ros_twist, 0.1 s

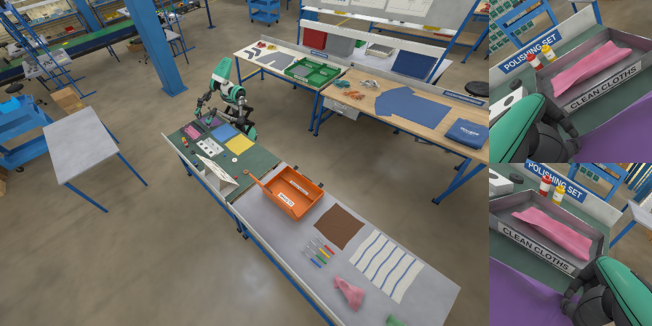R 479 -126 58, 3 18 -98, 100 0 3, 0, tips 17 39 122, 17 54 123, 7 45 63, -10 43 56, -22 42 51. L 487 73 60, 2 -17 -98, -100 7 -3, 0, tips 15 -35 123, 17 -50 124, 7 -45 63, -10 -43 56, -22 -42 51. Base. Camera 1342 1902 1656, -36 -52 -78, -72 68 -12

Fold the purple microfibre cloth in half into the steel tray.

right_twist: {linear: {x: -0.003, y: 0.003, z: 0.012}, angular: {x: 0.00, y: 0.00, z: 0.00}}
right_gripper: {position: 0.000}
right_thumb: {thumb_x: 0.000, thumb_y: 0.000, thumb_z: 0.000}
right_index: {index_x: 0.000, index_y: 0.000, index_z: 0.000}
right_middle: {middle_x: 0.000, middle_y: 0.000, middle_z: 0.000}
right_ring: {ring_x: 0.000, ring_y: 0.000, ring_z: 0.000}
right_little: {little_x: 0.000, little_y: 0.000, little_z: 0.000}
left_twist: {linear: {x: 0.001, y: 0.000, z: 0.009}, angular: {x: 0.00, y: 0.00, z: 0.00}}
left_gripper: {position: 0.000}
left_thumb: {thumb_x: 0.000, thumb_y: 0.000, thumb_z: 0.000}
left_index: {index_x: 0.000, index_y: 0.000, index_z: 0.000}
left_middle: {middle_x: 0.000, middle_y: 0.000, middle_z: 0.000}
left_ring: {ring_x: 0.000, ring_y: 0.000, ring_z: 0.000}
left_little: {little_x: 0.000, little_y: 0.000, little_z: 0.000}
cmd_vel: {linear: {x: 0.000, y: 0.000}, angular: {z: 0.00}}
